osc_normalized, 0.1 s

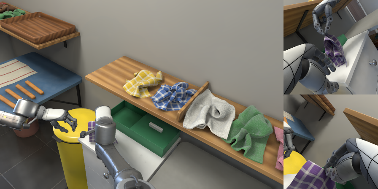R 673 41 903, 29 37 -88, 54 70 47, 0, tips 19 50 132, 26 59 135, 7 56 135, -11 47 60. L 583 184 803, 34 -31 -89, -66 60 -46, 26, tips 15 -30 134, 25 -72 135, 7 -72 135, -11 -43 71. Base. Camera 211 -571 1637, 62 51 -60, 67 -74 7

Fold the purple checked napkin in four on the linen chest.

[0.000, 0.000, 0.000, -0.001, 0.001, 0.014, 1.00, 0.000, 0.000, 0.000, 0.000, 0.000, 0.000, 0.000, 0.000, 0.000, 0.000, 0.000, 0.000, 0.000, 0.000, 0.000, 0.000, 0.000, 0.000, 0.50, 0.000, 0.000, 0.000, 0.000, 0.000, 0.000, 0.000, 0.000, 0.000, 0.000, 0.000, 0.000, 0.000, 0.000, 0.000]
